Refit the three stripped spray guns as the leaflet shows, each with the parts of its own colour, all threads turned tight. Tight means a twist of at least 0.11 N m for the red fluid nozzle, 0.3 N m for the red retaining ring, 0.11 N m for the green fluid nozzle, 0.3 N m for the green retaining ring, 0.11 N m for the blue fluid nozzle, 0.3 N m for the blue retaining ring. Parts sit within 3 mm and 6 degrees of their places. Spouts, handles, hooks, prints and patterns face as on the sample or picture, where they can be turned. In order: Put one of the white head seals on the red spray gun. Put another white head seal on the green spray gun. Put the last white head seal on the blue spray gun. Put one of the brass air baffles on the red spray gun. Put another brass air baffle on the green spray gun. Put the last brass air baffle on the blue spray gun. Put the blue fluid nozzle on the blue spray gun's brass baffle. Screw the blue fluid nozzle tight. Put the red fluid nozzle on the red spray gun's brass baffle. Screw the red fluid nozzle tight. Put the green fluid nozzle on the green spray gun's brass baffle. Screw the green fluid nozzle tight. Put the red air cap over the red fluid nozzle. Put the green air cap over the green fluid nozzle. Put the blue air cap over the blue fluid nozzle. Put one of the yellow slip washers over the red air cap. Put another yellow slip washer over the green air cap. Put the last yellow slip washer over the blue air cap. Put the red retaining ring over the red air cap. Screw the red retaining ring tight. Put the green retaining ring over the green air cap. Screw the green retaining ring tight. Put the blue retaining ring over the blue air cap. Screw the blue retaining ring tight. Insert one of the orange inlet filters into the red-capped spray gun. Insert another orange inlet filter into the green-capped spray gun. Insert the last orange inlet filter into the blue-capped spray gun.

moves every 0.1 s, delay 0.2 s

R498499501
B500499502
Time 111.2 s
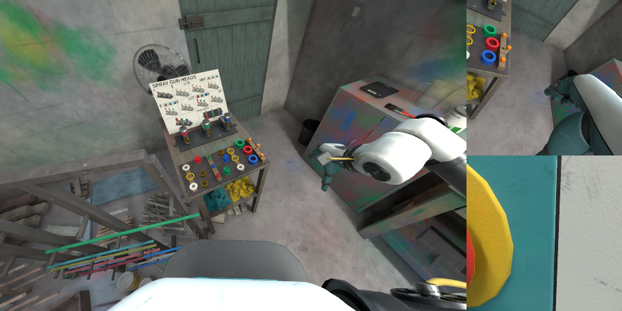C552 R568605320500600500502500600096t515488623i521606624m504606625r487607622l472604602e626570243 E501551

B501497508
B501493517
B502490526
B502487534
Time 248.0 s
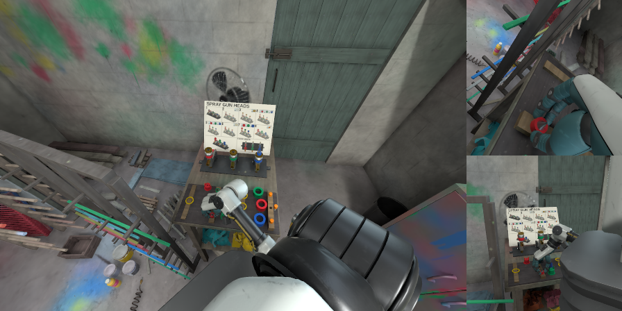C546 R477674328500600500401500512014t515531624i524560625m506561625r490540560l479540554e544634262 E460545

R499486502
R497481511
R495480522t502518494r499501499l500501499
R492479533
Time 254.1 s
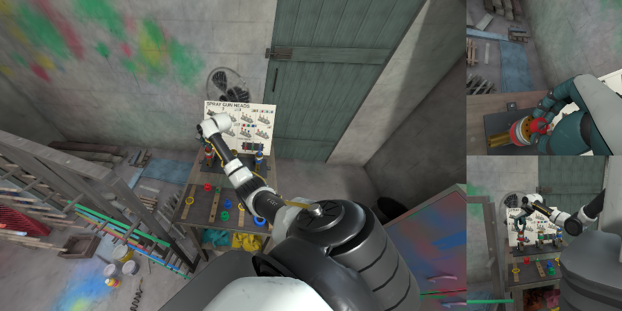C546 R468640403500600500432500573018t514529625i525562626m506563625r490543556l478541551e517612316 E460545

R500498498t501491500i499512500m500510500r500499503l500499504
Ri499505500r500499506
Rr500499505l501500502
Rr500499505
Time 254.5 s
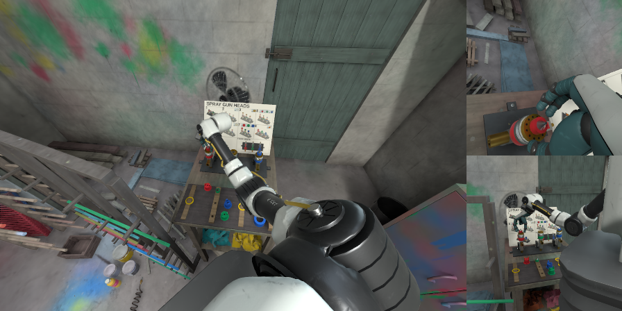C546 R468640402500600500432500573044t515517625i524577626m506576625r490541560l478540555e517612316 E460545

Rr500500502l500500502
Rr500500501l500500502
Rr500500501
Rl500500502
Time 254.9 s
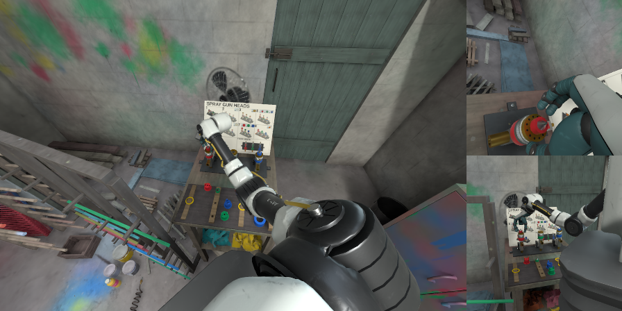C546 R468640402500600500432500573045t515517625i523577626m506577626r490540566l478540558e517612316 E460545

hold
R499498500
R492498505500498500500l501499501
R485498509500497500500
R483498507500496500500
R486499503500496500500
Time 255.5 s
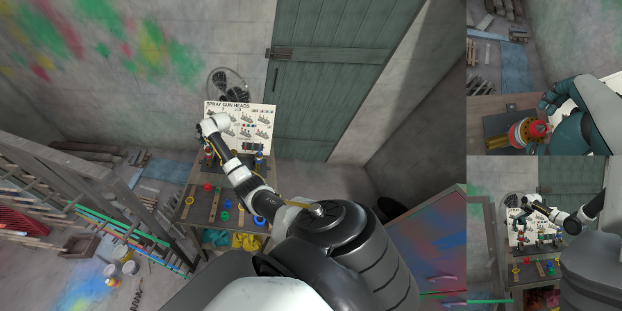C546 R465640405500600500430500572045t515517625i523577626m506577626r490540566l479539560e514610318 E460545

R489498501501495500500t501505500
R490498502501495500500t500509500
R492497504501495501500t500512499
R493498506500496501500t499515499
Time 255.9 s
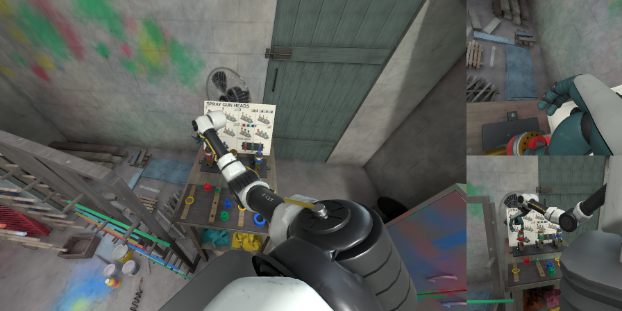C546 R461640406500600500426500567054t516507625i523577626m506577626r490540566l479539560e510607320 E460545

R497498508501496500500t497517499
R500497509501496500500t494515498
R505498507501495500500t492509498
R507498505500495500500t491503499
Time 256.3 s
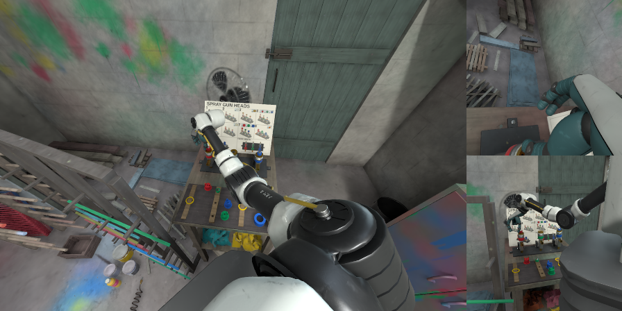C546 R459640408500600500423500563039t520522624i523577626m506577626r490540566l479539560e509604322 E460545

R508499501500495500500t495499500
R507498498500495500500t497495501
R506498495501495500500t499494501
R506498493500496500500t501492501
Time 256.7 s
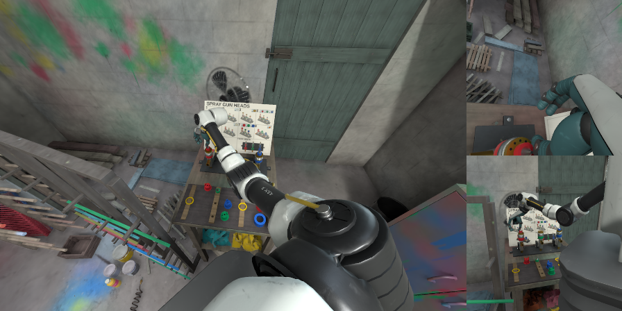C546 R461640409500600500419500558035t512527623i523577626m506577626r490540566l479539560e511602323 E460545

R505499491500496500500t502490502
R504499489500496500500t504488502
R501499487500496500500t505487502
R498499486499496500500t508488501
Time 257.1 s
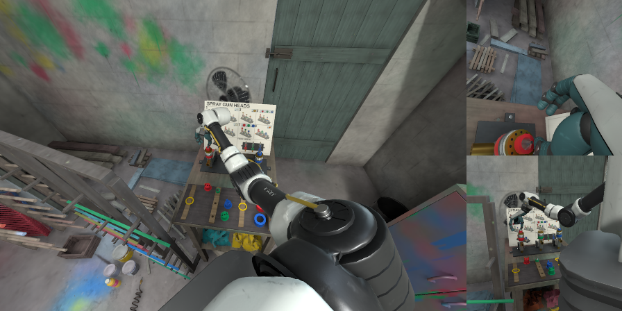C546 R463640408500600501415499553039t508523623i523577626m506577626r490540566l479539560e514604322 E460545

R494499488499496500500t508494501
R491498492500495500500t507500500
R490498495500495500500t504503500
R491498498500496500500t502505500
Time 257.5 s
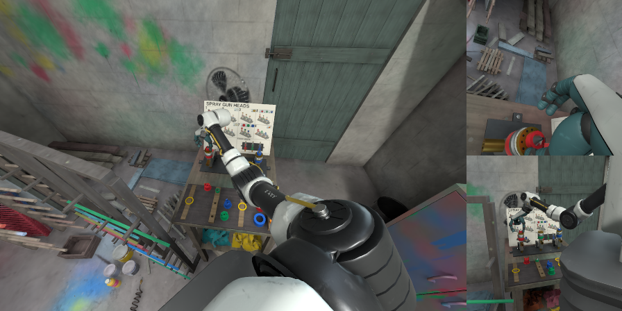C546 R462640404500600500412500548052t516509625i523577626m506577626r490540566l479539560e513605322 E460545

R492499500500496500500t500508500
R493498502500496500500t498509500
R495498504500495500500t496510500
R497498506501495500500t494511499
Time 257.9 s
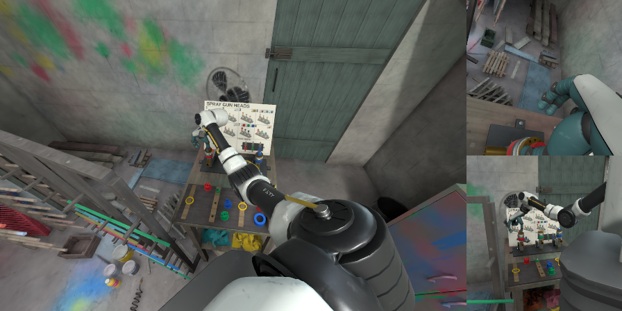C546 R459640404500600500410500543051t521510625i523577626m506577626r490540566l479539560e511603323 E460545

R500498508501496500500t492509499
R503498508501496500500t490506499
R507498507500495500500t489502499
R509498503500495500500t491498500
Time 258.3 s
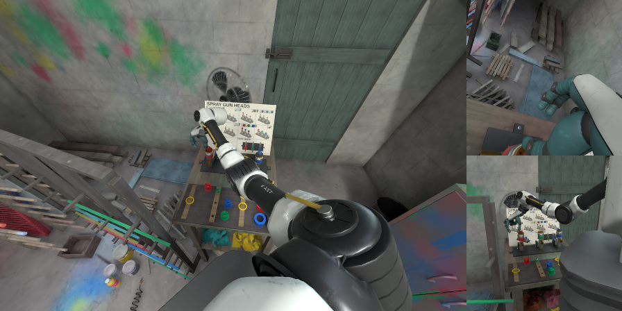C546 R458640407500600500407500538038t519523624i523577626m506577626r490540566l479539560e509599326 E460545

R510499500500495500500t493494500
R510499496501496500500t496492501
R508499493500496500500t499491501
R507499491500495500500t502490501
